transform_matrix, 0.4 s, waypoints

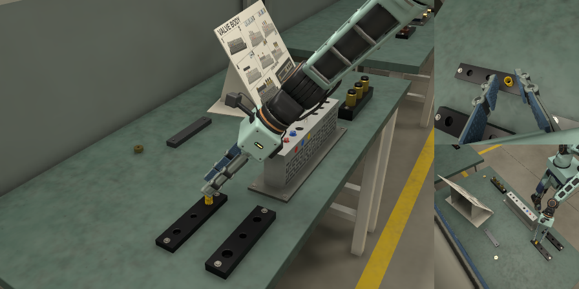R 506 471 910, 48 42 -77, 65 -76 0, 35. Base. Camera -35 918 1410, 65 -56 -51, -67 -74 -5
matrix: 0.580 0.655 0.484 0.506 0.499 -0.756 0.424 0.471 0.643 -0.005 -0.765 0.910; gripper: 0.035
base: 0.000 0.000 0.000

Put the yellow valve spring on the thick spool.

matrix: 0.575 0.655 0.490 0.511 0.501 -0.756 0.421 0.476 0.646 0.003 -0.763 0.893
